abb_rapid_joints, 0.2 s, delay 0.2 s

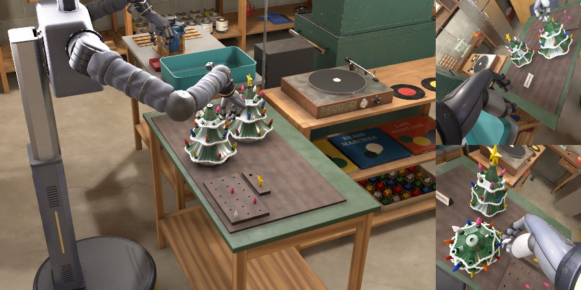R joints 63 46 -76 97 63 -61 47, 554 -163 1016, -25 18 -95, 96 17 -23, 4, tips 15 36 124, 24 54 126, 6 56 125, -10 42 57, -22 42 52. L joints 9 68 3 124 79 -75 -3, 441 319 1152, 0 0 -100, -82 58 0, 34, tips 15 -22 124, 24 -71 125, 6 -71 125, -10 -40 66, -21 -39 59. Torso joints 853. Base. Camera -143 -1928 2037, 30 80 -52, 94 -35 -1
T_ROB_R: MoveAbsJ [63.3,46.4,-76.3,97.0,63.2,-60.8,46.7], vmax, fine, tool0;
T_ROB_R: g_MoveTo 4.0;
T_ROB_R: Set_thumb [14.6,36.1,123.7];
T_ROB_R: Set_index [23.9,54.4,125.5];
T_ROB_R: Set_middle [6.0,55.7,125.2];
T_ROB_R: Set_ring [-9.9,42.1,56.8];
T_ROB_R: Set_little [-22.0,41.7,51.7];
T_ROB_L: MoveAbsJ [8.9,67.7,3.1,123.8,79.3,-75.0,-2.6], vmax, fine, tool0;
T_ROB_L: g_MoveTo 33.9;
T_ROB_L: Set_thumb [14.7,-22.2,124.4];
T_ROB_L: Set_index [24.1,-71.1,125.1];
T_ROB_L: Set_middle [6.2,-71.2,125.1];
T_ROB_L: Set_ring [-10.1,-40.4,65.9];
T_ROB_L: Set_little [-21.1,-39.3,59.3];
Set_torso [853.0];
Set_base [0.0,0.0,0.0];

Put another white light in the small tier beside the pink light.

T_ROB_R: MoveAbsJ [64.4,41.6,-75.8,94.5,65.2,-62.6,45.1], vmax, fine, tool0;
T_ROB_R: g_MoveTo 0.0;
T_ROB_R: Set_thumb [15.4,42.4,121.9];
T_ROB_R: Set_index [22.9,51.0,124.4];
T_ROB_R: Set_middle [5.8,52.6,124.1];
T_ROB_R: Set_ring [-10.0,41.5,57.2];
T_ROB_R: Set_little [-21.6,41.8,51.8];
T_ROB_L: MoveAbsJ [9.0,67.7,3.0,123.9,79.2,-75.0,-2.5], vmax, fine, tool0;
T_ROB_L: g_MoveTo 34.0;
T_ROB_L: Set_thumb [14.8,-22.2,124.4];
T_ROB_L: Set_middle [6.1,-71.0,125.1];
T_ROB_L: Set_ring [-10.2,-40.7,65.2];
T_ROB_L: Set_little [-21.3,-39.1,58.9];
